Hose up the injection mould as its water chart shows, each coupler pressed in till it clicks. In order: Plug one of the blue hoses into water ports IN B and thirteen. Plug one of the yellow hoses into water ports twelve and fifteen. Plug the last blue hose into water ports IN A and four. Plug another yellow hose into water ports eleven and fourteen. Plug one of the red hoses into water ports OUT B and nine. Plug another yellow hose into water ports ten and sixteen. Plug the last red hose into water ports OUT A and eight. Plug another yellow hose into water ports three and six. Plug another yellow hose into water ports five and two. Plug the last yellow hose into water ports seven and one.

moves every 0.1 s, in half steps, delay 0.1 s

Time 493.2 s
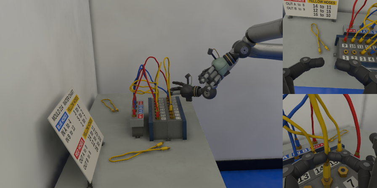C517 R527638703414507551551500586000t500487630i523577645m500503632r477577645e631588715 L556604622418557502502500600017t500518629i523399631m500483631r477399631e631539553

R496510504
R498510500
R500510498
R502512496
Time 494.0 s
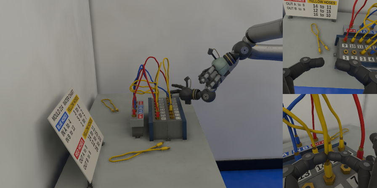C517 R526641702414506551552500586000t500487630i523578645m500503632r477577645e630590713 L556604622418557502502500600017t500518629i523399631m500483631r477399631e631539553

Rt500519486m500472475
R504506500t500520485m500471473
R504512500
R504520500
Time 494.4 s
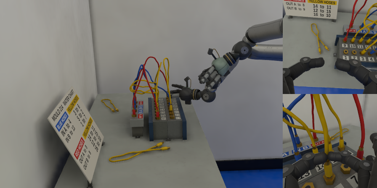C517 R526642702414506551552500586000t500487630i523578645m500503632r477577645e630590713 L556604622418557502502500600017t500518629i523399631m500483631r477399631e631539553

R504528500
R504534500
R504540502
R504538502
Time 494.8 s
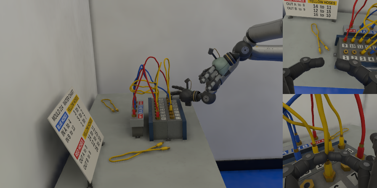C517 R526644702414505552552501586000t500487630i523578645m500503632r477577645e630591712 L557604622418557502502500600017t500518629i523399631m500483631r477399631e631539553

R504540502
hold
hold
R504518502t500518487i500502499m500474477r500503499
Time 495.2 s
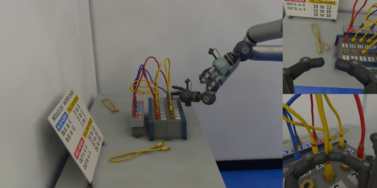C517 R526644702414505552552502586000t500487630i523578645m500503632r477577645e630592711 L557604621418557502502500600017t500518629i523399631m500483631r477399631e631539554

R504500502t500510493i500512494m500487488r500512494
R502498500t500500498i500514492m500504497r500518489
R506500500t500497499i500520486m500511498r500519487 L504492500
R522500491500500498500t500496500m500511499r500515489 L504476494498502496500
